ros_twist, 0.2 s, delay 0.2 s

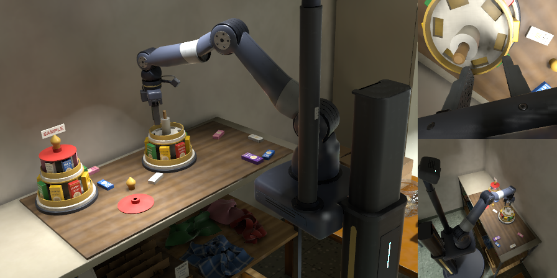R 613 244 191, 0 0 -100, -92 38 0, 40. Base. Camera -923 1035 890, 76 -50 -42, -57 -82 -6

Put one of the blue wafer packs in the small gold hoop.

twist: {linear: {x: 0.000, y: -0.002, z: 0.000}, angular: {x: 0.00, y: 0.00, z: 0.00}}
gripper: {position: 0.040}
cmd_vel: {linear: {x: 0.000, y: 0.018}, angular: {z: 0.00}}
